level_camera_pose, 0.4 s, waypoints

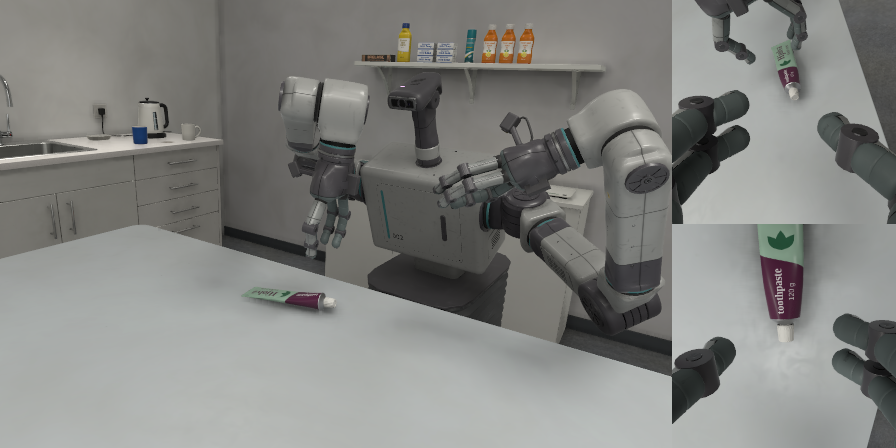R -14 270 788, -12 99 6, 41 -1 91, 57, tips 0 -38 145, 12 36 146, -12 37 147. L 184 164 717, -78 52 35, 57 37 73, 40, tips 0 29 145, 12 -28 146, -12 -28 146. Camera 395, 1 28 96, 100 -4 0
R496567447488599506541499591057t500500500i500500500m500500500 L546541429422552535557537573040t500500500i500500500m500500500

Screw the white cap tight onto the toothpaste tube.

R496567447488599506541499591058
